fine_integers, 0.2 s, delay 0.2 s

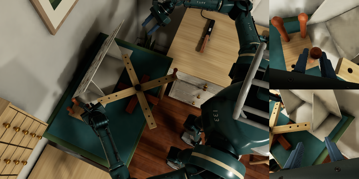R 569 -279 217, 43 61 -67, 82 -58 0, 51. L 647 206 80, 64 -26 -72, -40 -92 -2, 28. Base. Camera 272 360 1117, 19 -32 -93, -87 -48 -2
56864,-27913,21695,-22834,-11891,-10185,5054,64727,20571,7988,27323,-5737,11102,2765,0,0,0

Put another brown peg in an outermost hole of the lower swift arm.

56848,-27908,21706,-22831,-11891,-10186,5054,64753,20541,7959,27313,-5724,11129,0,-8,0,1
